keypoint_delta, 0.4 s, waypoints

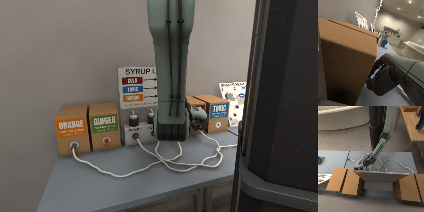R 204 375 940, 9 94 33, 97 -15 16, 10, tips 13 43 147, 29 72 150, 0 73 150, -13 51 68. Base. Camera 438, 0 26 97, 100 1 0

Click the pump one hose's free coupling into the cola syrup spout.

R493501512510498502490502499t512542479i497477490m507478488r500500499 B500500500
